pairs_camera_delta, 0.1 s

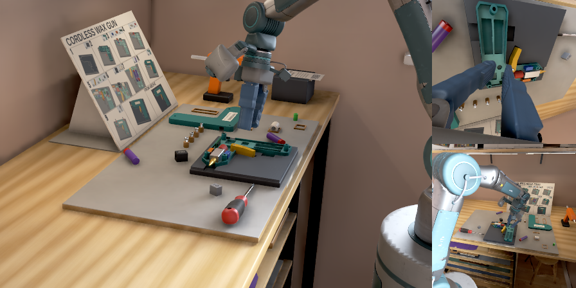R 70 -46 1699, -17 98 8, -48 -1 -88, 17. Base. Camera 628, 5 -94 -35

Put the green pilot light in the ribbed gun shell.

position x=+30 y=-19 z=+54 rotation rx=+1.4 ry=+17.4 rz=+3.7 | base forward=+0 left=+0 turn_left=+0.0
